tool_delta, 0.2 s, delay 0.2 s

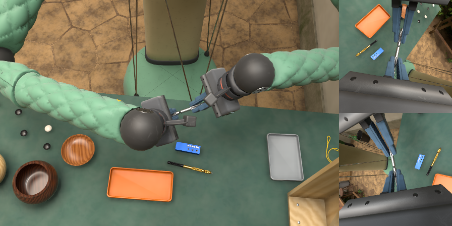R 28 851 397, 34 78 53, 33 43 -84, 8. L 90 849 422, -54 84 2, -36 -25 90, 8. Camera 1840, 2 90 43, 100 -2 0

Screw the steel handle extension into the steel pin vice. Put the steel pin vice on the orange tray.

R501503501532500518492 L501500501500500500492
